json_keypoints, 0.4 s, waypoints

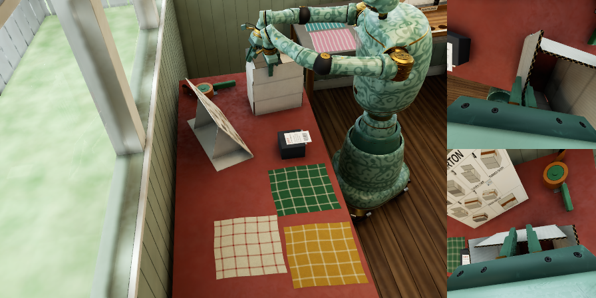R 684 -90 283, 47 21 -86, 16 -97 -16, 21. L 589 12 252, 1 -3 -100, 16 -99 4, 3. Base. Camera 744 1640 1353, 6 -72 -70, -99 3 -11
{"right": {"points": [627.3, -116.0, 386.0, 680.7, -70.6, 286.5, 687.2, -110.2, 280.2]}, "left": {"points": [587.3, 16.3, 372.2, 590.6, 0.9, 252.7, 586.9, 23.5, 251.9]}, "base": [0.0, 0.0, 0.000]}

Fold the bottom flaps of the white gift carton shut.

{"right": {"points": [617.3, -118.2, 381.7, 670.5, -72.8, 282.1, 676.9, -112.3, 275.8]}, "left": {"points": [586.7, 16.3, 372.5, 591.0, 2.4, 253.0, 587.7, 22.1, 252.2]}, "base": [0.0, 0.1, 0.000]}
